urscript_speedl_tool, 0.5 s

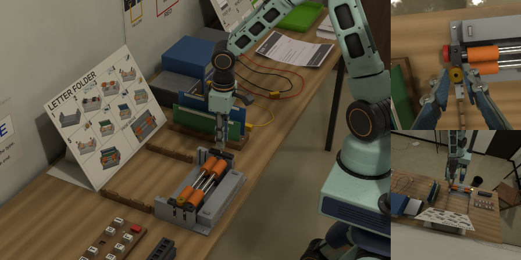R 77 1020 1373, 0 100 1, -30 1 -95, 24. Base. Camera 1150, 0 58 81, 100 0 0

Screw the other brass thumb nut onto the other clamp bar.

speedl(in_tool([0.002, 0.004, 0.018, 0.01, 0.00, -0.03]), a=5)
rq_move(255)
set_base([0.000, 0.000, 0.000])
